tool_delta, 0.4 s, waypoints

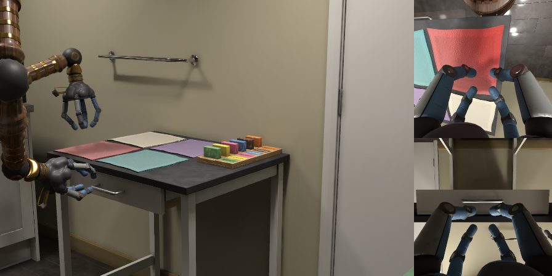R -428 536 1865, 61 36 70, -37 -66 66, 49, tips 0 -35 179, 34 0 179, 0 34 179, -34 0 179. L -518 407 2273, 16 98 -13, -99 15 -8, 49, tips 0 35 179, 34 0 178, 0 -34 178, -34 0 178. Base. Camera 1327, 0 20 98, 100 0 0

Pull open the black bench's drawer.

R515485525498499500501t500500500i501500500m500501500r499500500 L500500500500500500501t500500499i501500500m500499500r499500500 B500500500
